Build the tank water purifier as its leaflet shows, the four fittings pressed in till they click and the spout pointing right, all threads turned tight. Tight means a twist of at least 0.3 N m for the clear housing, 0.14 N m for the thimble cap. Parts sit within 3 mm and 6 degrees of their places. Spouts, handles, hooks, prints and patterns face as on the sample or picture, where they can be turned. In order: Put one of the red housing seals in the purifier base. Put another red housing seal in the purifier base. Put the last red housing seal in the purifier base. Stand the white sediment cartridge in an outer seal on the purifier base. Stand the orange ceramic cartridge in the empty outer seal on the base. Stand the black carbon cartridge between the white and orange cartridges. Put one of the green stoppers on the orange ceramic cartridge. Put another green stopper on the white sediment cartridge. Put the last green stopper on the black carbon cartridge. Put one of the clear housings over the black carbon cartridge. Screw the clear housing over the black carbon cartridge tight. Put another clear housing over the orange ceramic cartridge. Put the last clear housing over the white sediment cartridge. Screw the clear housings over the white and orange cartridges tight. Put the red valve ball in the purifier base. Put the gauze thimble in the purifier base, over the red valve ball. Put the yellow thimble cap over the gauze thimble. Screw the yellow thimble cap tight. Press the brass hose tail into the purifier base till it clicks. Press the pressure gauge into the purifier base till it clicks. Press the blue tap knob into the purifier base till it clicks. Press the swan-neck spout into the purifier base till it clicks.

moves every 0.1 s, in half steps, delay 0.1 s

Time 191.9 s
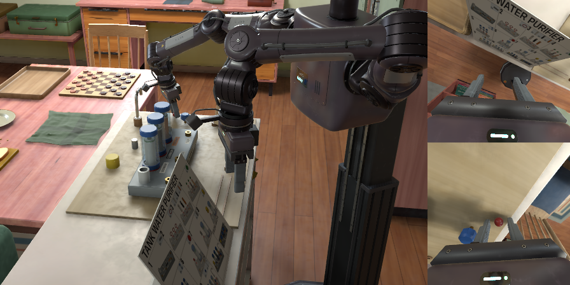C529 R463728714519598507462501592035e507625674 L516651474500600500478500598066e589570460

R505496497501500502497
hold
R504496498500500500497
hold
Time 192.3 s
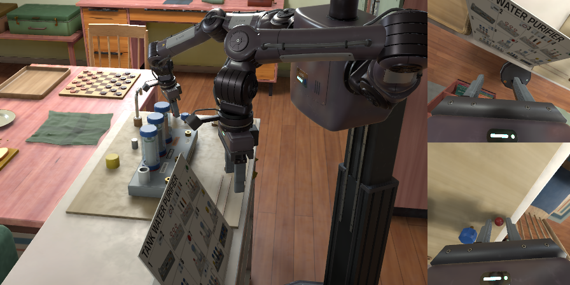C529 R463728714519598508462500592028e508624674 L516651474500600500478500598066e589570460

R504498498502500499497
hold
R504496498500500500497
hold
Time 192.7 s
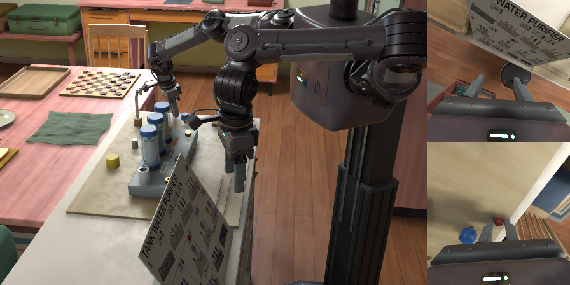C529 R463728714519598508462500592022e507625674 L516651474500600500478500598066e589570460

R504498498500500500497
hold
R504498498500500500497
hold
